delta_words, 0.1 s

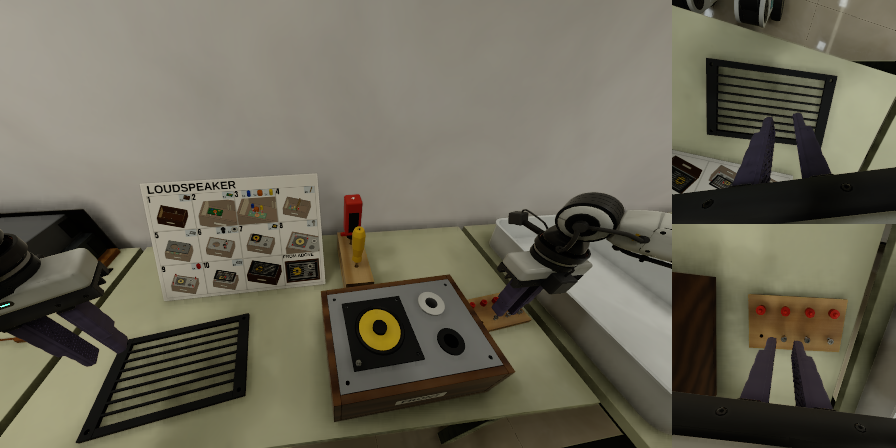R 380 464 268, 0 100 0, 99 0 12, 21. L -349 358 141, 0 100 0, -86 0 -50, 24. Base. Camera 1308, 0 63 77, 100 0 0

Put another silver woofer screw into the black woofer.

R down 10 B500500500
